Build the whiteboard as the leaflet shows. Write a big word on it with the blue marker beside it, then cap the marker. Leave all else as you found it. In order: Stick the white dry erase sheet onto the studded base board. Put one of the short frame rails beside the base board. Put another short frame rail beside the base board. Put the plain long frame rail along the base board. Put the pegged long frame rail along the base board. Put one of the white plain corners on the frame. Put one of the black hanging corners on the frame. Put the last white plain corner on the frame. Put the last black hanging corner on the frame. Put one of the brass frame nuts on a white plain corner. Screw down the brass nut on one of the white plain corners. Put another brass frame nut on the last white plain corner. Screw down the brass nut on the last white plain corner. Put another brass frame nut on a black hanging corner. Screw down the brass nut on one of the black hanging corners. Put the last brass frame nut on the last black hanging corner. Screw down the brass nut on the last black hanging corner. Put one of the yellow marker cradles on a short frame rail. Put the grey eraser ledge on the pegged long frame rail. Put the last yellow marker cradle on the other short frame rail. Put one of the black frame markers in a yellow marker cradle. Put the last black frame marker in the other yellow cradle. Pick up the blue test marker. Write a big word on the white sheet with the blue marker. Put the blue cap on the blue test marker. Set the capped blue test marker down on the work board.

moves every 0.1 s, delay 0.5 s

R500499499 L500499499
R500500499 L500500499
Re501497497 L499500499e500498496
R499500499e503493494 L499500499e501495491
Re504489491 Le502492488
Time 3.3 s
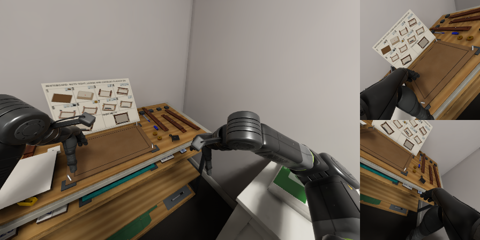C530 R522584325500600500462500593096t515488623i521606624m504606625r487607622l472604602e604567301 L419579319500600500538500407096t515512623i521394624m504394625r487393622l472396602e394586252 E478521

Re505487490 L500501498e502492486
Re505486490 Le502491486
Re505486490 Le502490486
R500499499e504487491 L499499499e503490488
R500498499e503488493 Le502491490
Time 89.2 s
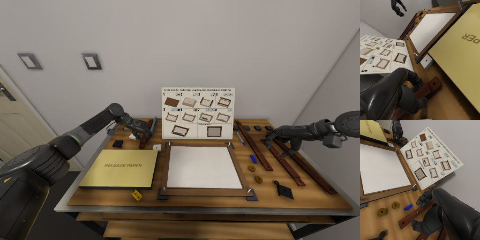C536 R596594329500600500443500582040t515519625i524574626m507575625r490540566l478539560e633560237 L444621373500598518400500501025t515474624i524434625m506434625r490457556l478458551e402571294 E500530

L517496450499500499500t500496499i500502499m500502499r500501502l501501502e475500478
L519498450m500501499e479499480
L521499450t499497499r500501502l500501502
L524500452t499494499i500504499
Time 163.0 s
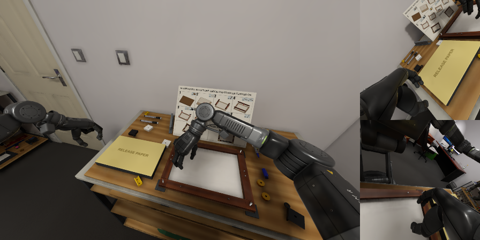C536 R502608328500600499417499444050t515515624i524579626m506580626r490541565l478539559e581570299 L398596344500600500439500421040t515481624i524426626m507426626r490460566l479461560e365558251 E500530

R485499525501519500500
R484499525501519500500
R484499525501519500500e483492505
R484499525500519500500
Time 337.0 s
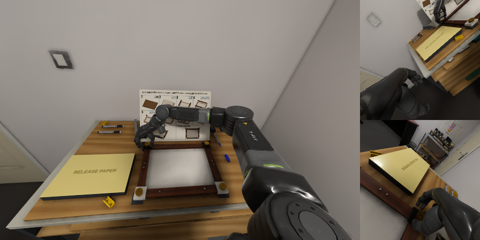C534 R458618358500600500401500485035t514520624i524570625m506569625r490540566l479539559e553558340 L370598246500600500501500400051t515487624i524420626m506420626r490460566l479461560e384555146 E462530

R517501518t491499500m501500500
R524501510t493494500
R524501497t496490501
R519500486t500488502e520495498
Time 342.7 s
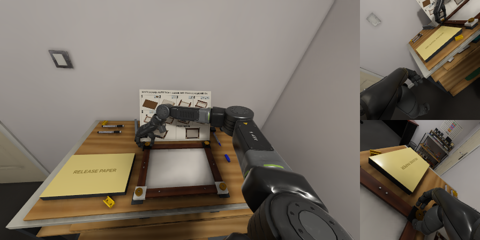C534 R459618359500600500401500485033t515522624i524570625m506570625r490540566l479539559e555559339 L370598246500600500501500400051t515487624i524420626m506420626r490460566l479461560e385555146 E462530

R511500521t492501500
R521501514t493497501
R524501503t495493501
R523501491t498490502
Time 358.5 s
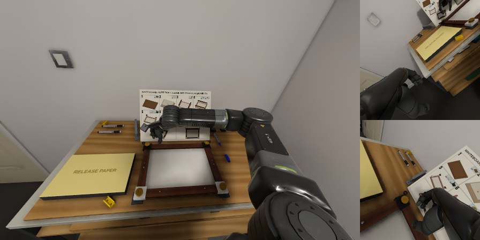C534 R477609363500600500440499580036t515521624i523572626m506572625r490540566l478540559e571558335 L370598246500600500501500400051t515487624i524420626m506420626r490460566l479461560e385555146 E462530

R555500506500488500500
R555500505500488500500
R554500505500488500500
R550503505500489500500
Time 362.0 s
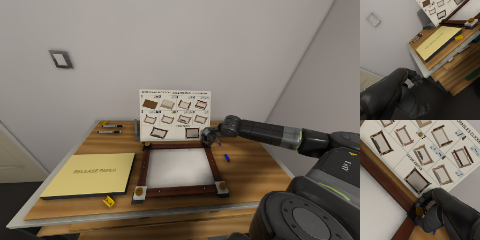C534 R543618369500600500477500597016t509533623i525563625m506566625r490540562l479539556e612554300 L370598246500600500501500400051t515487624i524420626m506420626r490460566l479461560e384555146 E462530

R501498502500502500500t514521492i496491497m499488495l500501498
R501499502500515500500t514520493m499489496
R500499501500533500500t514519493r500501499l500501499
R497499500500532500500m500493498
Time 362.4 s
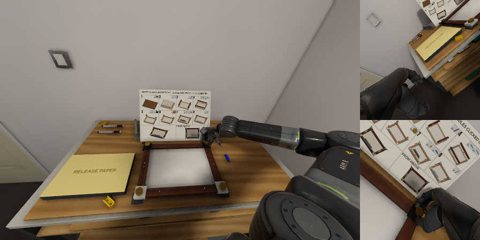C534 R543618369500600500479500598016t509533623i525563624m506566625r490540559l479540553e612554301 L370598246500600500501500400051t515487624i524420626m506420626r490460566l479461560e384555146 E462530

R496499500500519500500t513520493i498488496m500494498r499501499l500501499
R497498500500508500500t514520493i498487496r499501499
hold
R497499501t516519493i497487496m500496498r500502500
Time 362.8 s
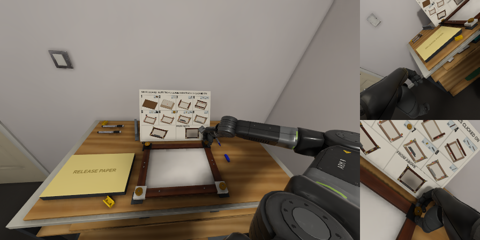C534 R543618369500600500501500600016t511532623i524565625m505563624r490541557l478541551e610555304 L370597246500600500501500400051t515487624i524420626m506420626r490460566l479461560e384555146 E462530

hold
hold
Rt511512497i497492498m500498500
Rt503503500i499498500m500499500r500499500
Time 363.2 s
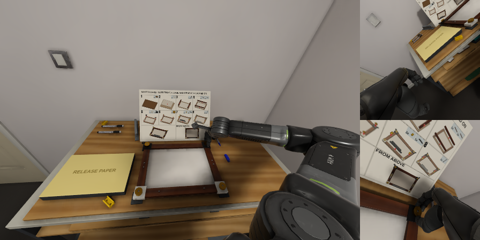C534 R543618369500600501518499598015t510533623i525565625m505562624r490542556l478542551e608555307 L370598246500600500501500400051t515487624i524420626m506420626r490460566l479461560e384555146 E462530

Rt500499500i500501500m500501500
Rt501499500i500501500m500501500
R497499500t502498500i500502500m500502500
Rt502498500i500503500m500503500
Rt503492500i500506500m500508500r500499502l500499501
Rt505491501m501510501r500499504l500499503
Rt506492501i499502500m501509501l501497504
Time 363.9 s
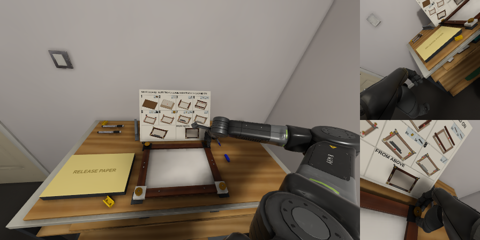C534 R543618369500600501519499598018t508531623i525566625m505562624r490542556l478542551e607555307 L370598246500600500501500400051t515487624i524420626m506420626r490460566l479461560e384555146 E462530

Rt504497501m501502501r500499506l501499506
R500498500r500499505l501499503
R500494500t500501500r500499505l500500502
R498488499499499500500t500501500r500500502l500500502
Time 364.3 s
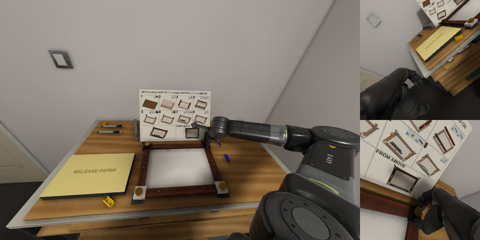C534 R543618369500600501519499598032t511524623i525572625m505570624r490542558l478541552e607555308 L370598246500600500501500400051t515487624i524420626m506420626r490460566l479461560e384555146 E462530

R494482496499495500500r500500502
R489481492499491499500t500504500i500496500m500497500l500500503
R483484487499487499500t500505500i500495500m500496500
R477489484499483499500m500496500
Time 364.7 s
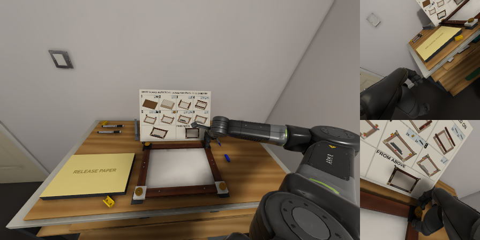C534 R543617369500600500519500598036t515521624i524572625m506572625r490540564l479539557e607555308 L370598246500600500501500400051t515487624i524420626m506420626r490460566l479461560e384555146 E462530

R475494483499481498500t501507499i499497499m500497499r500500499l501500500
R475498482499481498500t500499500i500499500m500500501r499500500
R475500482499481499500t500504499i500497500m500498500r500500499
R474500482499480499500t501512497i499493499m500494498r500500497l500500498
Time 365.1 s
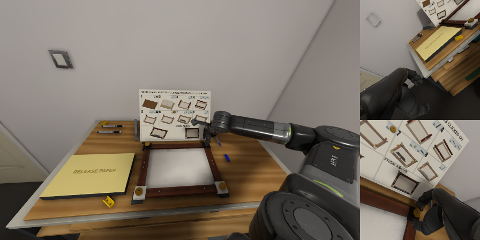C534 R539610366501600499507501600030t515524624i524569625m506570625r490540566l478539560e608555307 L370598246500600500501500400051t515487624i524420626m506420626r490460566l479461560e384555146 E462530

R474499482499480498500t500499500i500501500m500499500r500500501l500499500
R474499482500480498500r500500501l500500501
R475500482500481499500t499492502l500500501
R475500482499481499500
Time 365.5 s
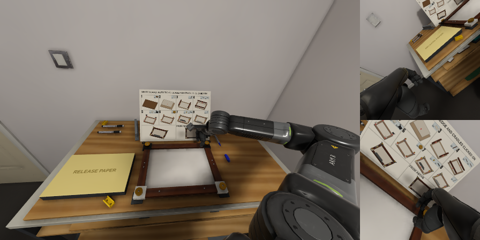C534 R528609359503600499480502598024t515527624i524566625m506568625r490540566l479539560e607555309 L370598246500600500501500400051t515487624i524420626m506420626r490460566l479461560e384555146 E462530

R475500482499480498500
R475499482500480498500
R475499481500481499500
R475499481500481499500e485499514
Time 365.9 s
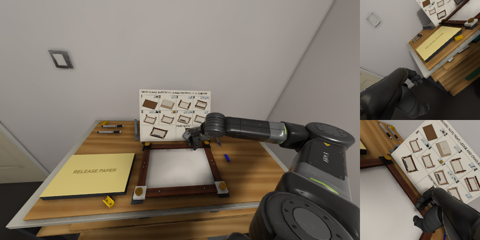C534 R518609351506600500453503588023t515528624i524566625m506566625r490540566l479539560e604556312 L370598246500600500501500400051t515487624i524420626m506420626r490460566l479461560e384555146 E462530

R475500482500480498500
R475499482501481498500
R475500482500481499500
R475500481500480499500
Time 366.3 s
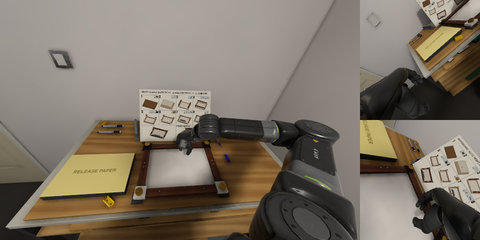C534 R509609344509600501433505574025t515527624i524567625m506566625r490540566l478539560e600556316 L370598246500600500501500400051t515487624i524420626m506420626r490460566l479461560e384555146 E462530

R475500482501480499500
R475499481501481499500
R475499481501481499500
R476499481501480499500
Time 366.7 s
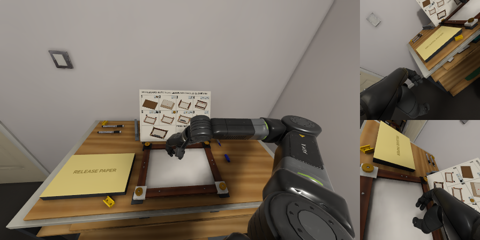C534 R498609337511599505415507552025t515527624i524567625m506566625r490540566l478539560e594557322 L370598246500600500501500400051t515487624i524420626m506420626r490460566l479461560e384555146 E462530

R476499481501480499500
R476499482501481499500e473498513
R476500482501481499500e471497512
R476500481502480499500
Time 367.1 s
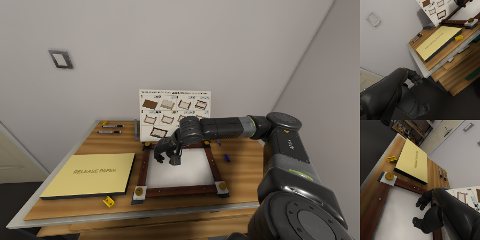C534 R488609329511599509404508527025t515527624i524567625m506566625r490540566l478539560e585558328 L370598246500600500501500400051t515487624i524420626m506420626r490460566l479461560e384555146 E462530

R476499481502480500500
R476499481501480500500
R476499482501481500500
R477500482502481500500
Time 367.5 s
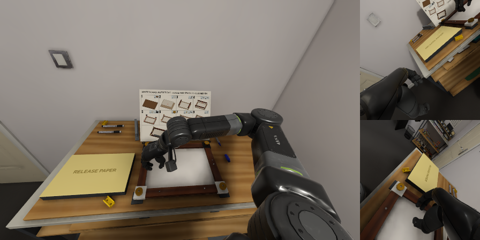C534 R478609322510599513401510499025t515527624i524567625m506566625r490540566l478539560e575558334 L370598246500600500501500400051t515487624i524420626m506420626r490460566l479461560e384555146 E462530

R477500481502481500500
R477499481502481500500
R476499481502480500500e467497503
R477499482501481500500
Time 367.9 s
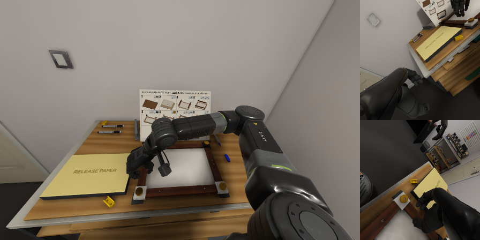C534 R466609313506598519406512467025t515527624i524567625m506566625r490540566l478539560e559558339 L370598246500600500501500400051t515487624i524420626m506420626r490460566l479461560e385555146 E462530

R477500482501481500500
R478503482502481501500
R479507484502482501500
R482510486501484501500
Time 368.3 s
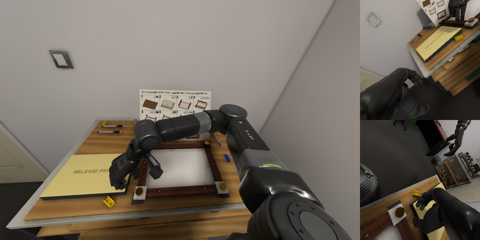C534 R455609305500597523419514443025t515527624i524567625m506566625r490540566l478539560e545558341 L370598246500600500501500400051t515487624i524420626m506420626r490460566l479461560e385555146 E462530

R488511490501489501500
R494510494501494501500
R498507497500497500500
R500503499
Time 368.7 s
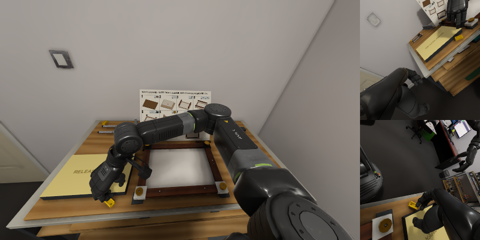C534 R447610299495597524435515425025t515527624i524567625m506566625r490540566l478539560e534558340 L370598246500600500501500400051t515487624i524420626m506420626r490460566l479461560e385555146 E462530

hold
hold
hold
hold
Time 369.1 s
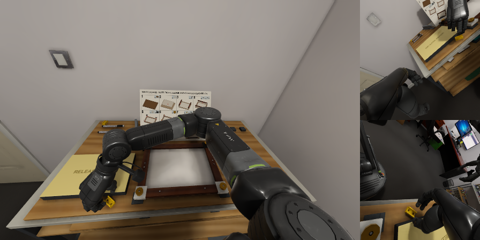C534 R441615295491597524447516417025t515527624i524567625m506566625r490540566l478539560e526562339 L370598246500600500501500400051t515487624i524420626m506420626r490460566l479461560e385555146 E462530

R502499500
R503499500
R503499499
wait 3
R501502500
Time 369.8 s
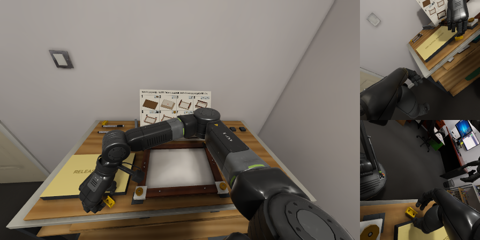C534 R442616295491597524447515417025t515527624i524567625m506566625r490540566l478539560e526562339 L370598246500600500501500400051t515487624i524420626m506420626r490460566l479461560e385555146 E462530

R502506500500500501500
R502511500
R502514499
R501513500
R501511499e499502500
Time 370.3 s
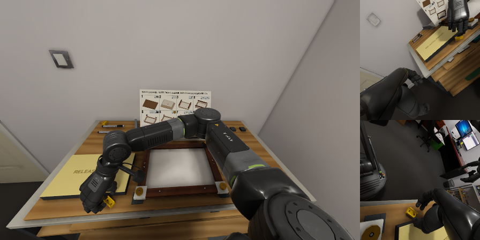C534 R442616295491597524447515417025t515527624i524567625m506566625r490540566l478539560e526562339 L370598246500600500501500400051t515487624i524420626m506420626r490460566l479461560e385555146 E462530

R501507500e499500500
R501504500
hold
hold
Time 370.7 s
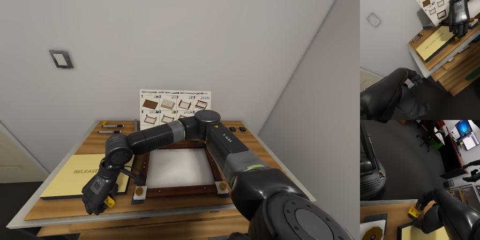C534 R442621294490597524447515417025t515527624i524567625m506566625r490540566l478539560e527566338 L370598246500600500501500400051t515487624i524420626m506420626r490460566l479461560e385555146 E462530

Rt500504500i500498500m500497500
Rt500506500i500496500m500495500
Ri500496500m500495500
Rt500505500i500496500m500495500
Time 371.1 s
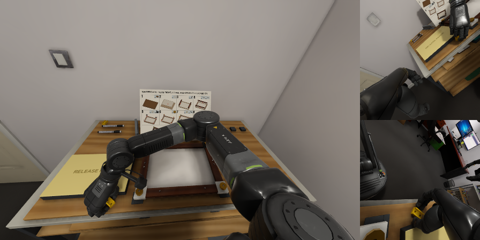C534 R442624294490597524447515417025t515527624i524567625m506566625r490540566l478539560e527566338 L371598246500600500501500400051t515487624i524420626m506420626r490460566l479461560e385555146 E462530

Rt500501500i500499500m500499500
Rt502516495i499493498m499492497r500500499l500500499
Rt503530487i498486495m499486493r500500497l501500497
Rt504535484i497484494m499483491
Rt504531486m499484492r500500497
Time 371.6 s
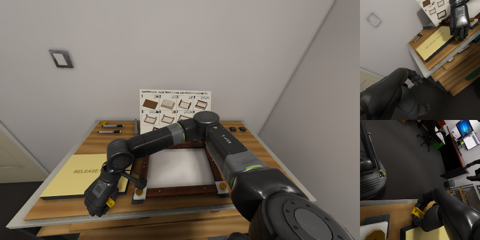C534 R442624294490597524447515417018t515530625i524564625m506563626r490540566l478539560e527566338 L371598246500600500501500400051t515487624i524420626m506420626r490460566l479461560e385555146 E462530

Ri498484494m499483492r500500497l501501497
Rt503529487m499484492
Rt503527488i499485494m500485493r500500497
R501498500t503525490i498487496m500487494r500500497l500500498
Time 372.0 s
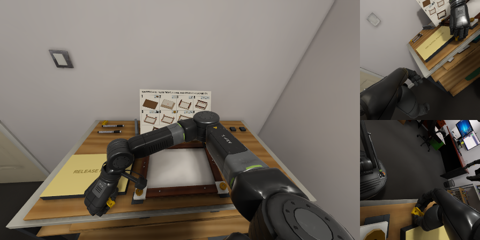C534 R442623295490597524447515417014t515533624i524562625m506562625r490540564l479539558e527566338 L370598246500600500501500400051t515487624i524420626m506420626r490460566l479461560e385555146 E462530

R501495500t503524491i498488496m500488495l500500498
R501489500t503523491i498489496r500501497l500500498
R502484500t503518493i499493497m500491496l500501498
R505477502500501500500t501504499i499498500m500498500
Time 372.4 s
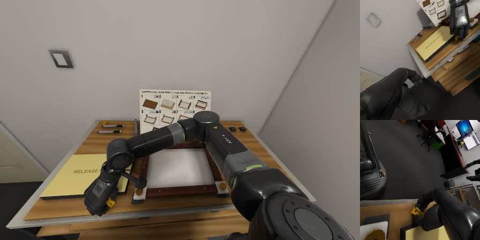C534 R442623295490597524447515417013t515534624i524562625m505561625r490540561l479540555e526566338 L370598246500600500501500400051t515487624i524420626m506420626r490460566l479461560e385555146 E462530

R510473504500502500500t499487505i501505503m501506503r500499506l500499506
R520476508500505500500l500499506
R532482512500508500500l500499505
R542489517500510500500t500495501r500500502
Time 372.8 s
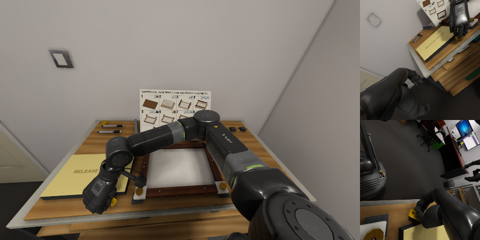C534 R442619294490597524447515417000t516548619i523554623m506553622r490541557l479540552e527564339 L371598246500600500501500400051t515487624i524420626m506420626r490460566l479461560e385555146 E462530

R544495518500510500500r500500502l500500502e550494500
R527498511500506500500
R509499503r500500502
hold
